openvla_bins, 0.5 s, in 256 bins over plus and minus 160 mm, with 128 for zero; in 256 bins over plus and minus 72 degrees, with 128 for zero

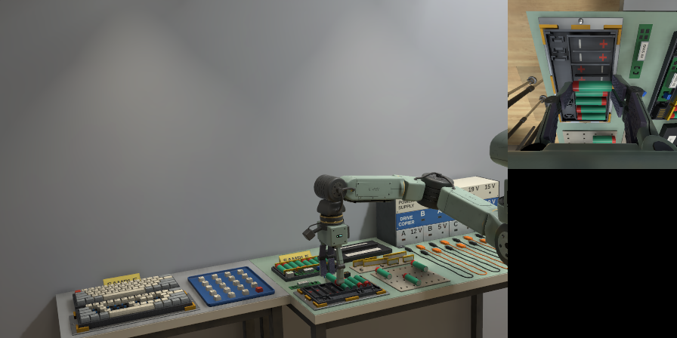R 223 293 1667, 6 98 18, -35 -15 93, 64. Camera 1453, -6 -98 -18

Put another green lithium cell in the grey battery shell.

128 133 129 128 128 128 127
